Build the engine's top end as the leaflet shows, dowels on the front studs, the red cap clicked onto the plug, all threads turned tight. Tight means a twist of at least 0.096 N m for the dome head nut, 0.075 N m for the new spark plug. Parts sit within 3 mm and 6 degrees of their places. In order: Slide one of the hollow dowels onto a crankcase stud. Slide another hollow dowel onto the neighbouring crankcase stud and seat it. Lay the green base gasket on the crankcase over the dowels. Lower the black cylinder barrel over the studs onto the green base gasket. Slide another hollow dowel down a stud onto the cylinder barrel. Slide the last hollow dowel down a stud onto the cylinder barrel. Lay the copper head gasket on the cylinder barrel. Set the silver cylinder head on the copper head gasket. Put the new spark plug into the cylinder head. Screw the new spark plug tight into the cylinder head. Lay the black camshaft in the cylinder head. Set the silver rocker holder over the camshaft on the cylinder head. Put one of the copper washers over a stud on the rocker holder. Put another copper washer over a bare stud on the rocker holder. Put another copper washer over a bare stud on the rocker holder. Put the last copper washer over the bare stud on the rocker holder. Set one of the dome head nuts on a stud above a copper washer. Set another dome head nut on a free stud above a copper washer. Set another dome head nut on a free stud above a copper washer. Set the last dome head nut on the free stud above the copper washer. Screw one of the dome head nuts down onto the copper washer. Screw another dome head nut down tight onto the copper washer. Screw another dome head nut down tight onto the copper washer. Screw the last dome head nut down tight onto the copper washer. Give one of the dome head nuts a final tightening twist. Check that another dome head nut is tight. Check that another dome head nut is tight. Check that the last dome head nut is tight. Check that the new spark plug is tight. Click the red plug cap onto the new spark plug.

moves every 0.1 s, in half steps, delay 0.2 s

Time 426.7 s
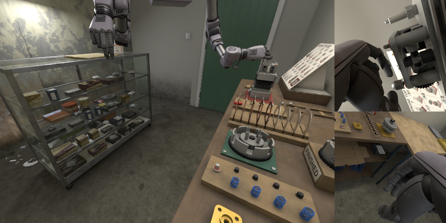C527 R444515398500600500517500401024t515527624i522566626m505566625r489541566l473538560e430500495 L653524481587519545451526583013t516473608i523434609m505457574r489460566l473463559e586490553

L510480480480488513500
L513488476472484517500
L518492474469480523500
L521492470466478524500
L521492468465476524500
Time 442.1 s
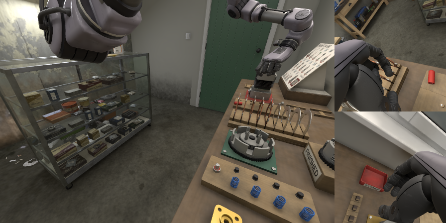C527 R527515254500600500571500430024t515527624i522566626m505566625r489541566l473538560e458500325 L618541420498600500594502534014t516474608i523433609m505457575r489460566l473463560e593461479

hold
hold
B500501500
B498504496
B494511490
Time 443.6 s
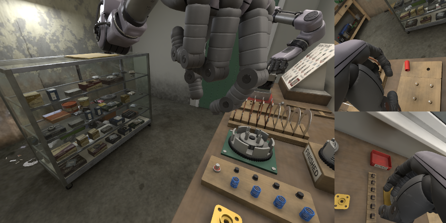C527 R509515295500600500551500414024t515527624i522566626m505566625r489541566l473538560e461500381 L639541433498600501600502509014t516474608i523433609m505457575r489460566l473463560e631462496

B469561444
B469560446
B470558448
B472555450
B474551453
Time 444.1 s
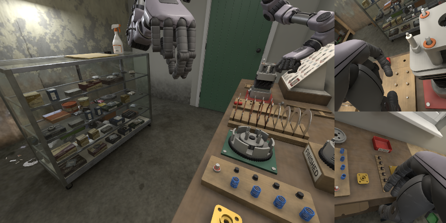C527 R504515331500600500533500405024t515527624i522566626m505566625r489541566l473538560e473500425 L659541439498600501599502488014t516474608i523433609m505457575r489460566l473463560e663462502

B476546458
B479540464
B482534469
B486526476
B490518482
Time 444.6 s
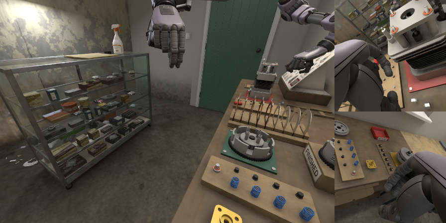C527 R505516358500600500518500402024t515527624i522566626m505566625r489541566l473538560e489500455 L675541441498600502596502473014t516474608i523433609m505457575r489460566l473463560e688462502

B494510490
hold
hold
hold
hold
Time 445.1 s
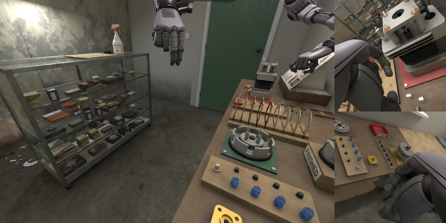C527 R505515363500600500514500401024t515527624i522566626m505566625r489541566l473538560e493500461 L678541440498600501595502470014t516474608i523433609m505457575r489460566l473463560e694462502

hold
L500508500
L498520500
L496538501
L495556503
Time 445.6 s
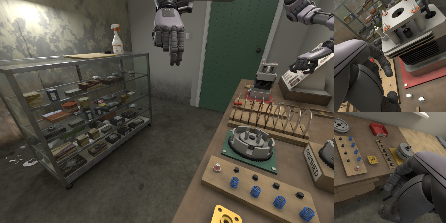C527 R505515363500600500514500401024t515527624i522566626m505566625r489541566l473538560e493500461 L678542440498600501595502470014t516474608i523433609m505457575r489460566l473463560e693463502

L496578501
L496594501500498500500
L493600502
L493598502
L494582500
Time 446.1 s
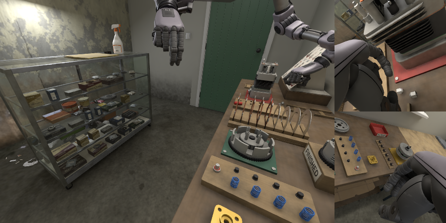C527 R505515363500600500514500401024t515527624i522566626m505566625r489541566l473538560e493500461 L677562441497600501596503471014t516474608i523433609m505457575r489460566l473463560e679480499

L496566501
L500544502
L500526502
L500512500
hold
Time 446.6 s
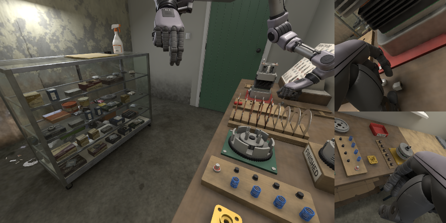C527 R505515363500600500514500401024t515527624i522566626m505566625r489541566l473538560e493500461 L675581441497600501596503471014t516474608i523433609m505457575r489460566l473463560e665491488

hold
hold
L498506501
L493512502
L489520503
L487524503
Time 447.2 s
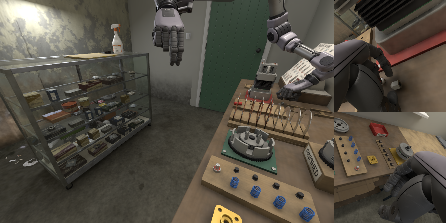C527 R505515363500600500514500401024t515527624i522566626m505566625r489541566l473538560e493500461 L675581441498600501596503471014t516474608i523433609m505457575r489460566l473463560e665492488

L491522502
L496518501
L500514500
L500510500
L500506500
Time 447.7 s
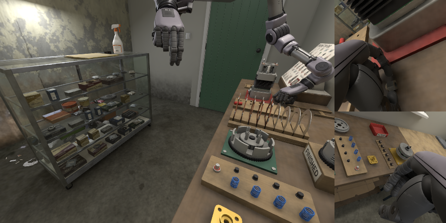C527 R505515363500600500514500401024t515527624i522566626m505566625r489541566l473538560e493500461 L673587442498600501596503471014t516474608i523433609m505457575r489460566l473463560e661494485

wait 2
Lt500500501i500501500
Lt500497501i500504500
hold
Lt500497501i500504501
Li500504501
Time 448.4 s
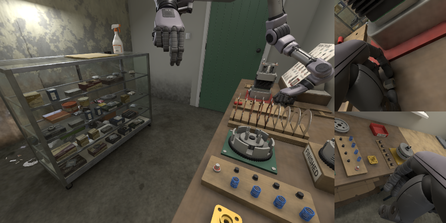C527 R505515363500600500514500401024t515527624i522566626m505566625r489541566l473538560e493500461 L673588441498600501596502471010t516472607i522436609m505457575r489460566l473463560e661494484

Lt500498501i500504501
Lt500497501i500505500
Li499505500
Lt499501500i500501500
Lt500499499i500502498m500500498r500500499l500500499
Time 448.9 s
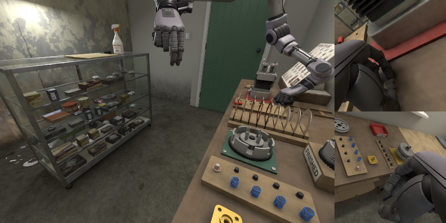C527 R505515363500600500514500401024t515527624i522566626m505566625r489541566l473538560e493500461 L673588441498600501596502471005t516469608i522442610m505457575r489460566l473463560e661494484

Lt500496499i500503498m500500497r500500497l500500497
L498500501m500500497
L498494501t500495500i499504499m500500497r500500497l500500497
L498488501m500500497r500500497l500500498
L502482500t501495499i500504499m500500497l500500498
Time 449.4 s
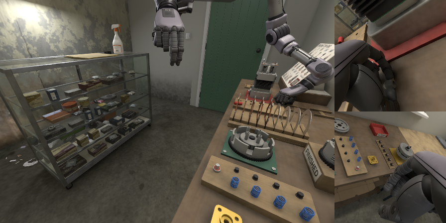C527 R505515363500600500514500401024t515527624i522566626m505566625r489541566l473538560e493500461 L673588442498600501596502471003t515468608i522443609m505457571r489460563l473463557e661494485

L502478500t501495498m500500497r500500497l500500498
L500480500i500505498m500500497l500500498
Lt501495498m500500497r500499497l500499498
L500498500
Lm500500497r500499498l500499498
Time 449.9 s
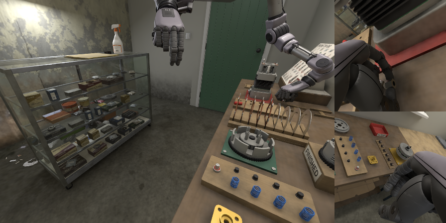C527 R505515364500600500514500401024t515527624i522566626m505566625r489541566l473538560e493500461 L673583442498600501596502471003t515468608i522444609m505456567r489460559l473463554e663493488

hold
L500498500m500499498r500499498l500499499
L500496498503498497500
L502494499504496493500
L503488497505492487500r500499500l500499499
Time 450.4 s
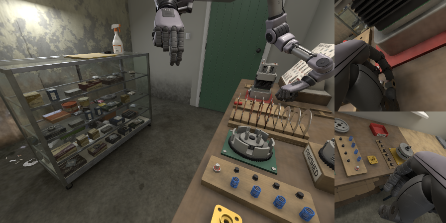C527 R505515364500600500514500401024t515527624i522566626m505566625r489541566l473538560e493500461 L673583442499600502596502471003t515468608i522444609m505456563r488458556l473461552e663492489

L505480497509490482500
L507472496515486475500
L510466492519482466500
L513460491522480460500
L513454491524478454500
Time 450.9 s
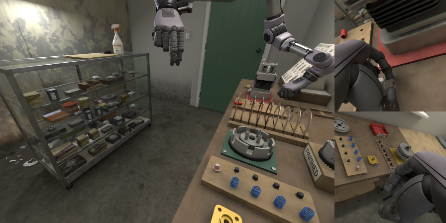C527 R505515363500600500514500401024t515527624i522566626m505566625r489541566l473538560e493500461 L676576441519597514597484482003t515468608i522444609m505455563r488457556l472460551e661493493

L515452489525476451500
L515452489525474449500
L517450488521470448500
L517452488514470446500
L518452492508472442500
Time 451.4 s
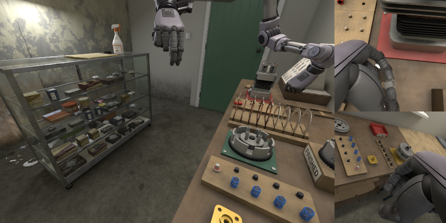C527 R505515363500600500514500401024t515527624i522566626m505566625r489541566l473538560e493500461 L681563439551575541583445496003t515468608i522444609m505455563r488457556l472460551e651498488

L516456494504472443500
L518456492500472442500t502494498i500504499
L519456490499474444500
L518454492498474444500
L521454491496474443500
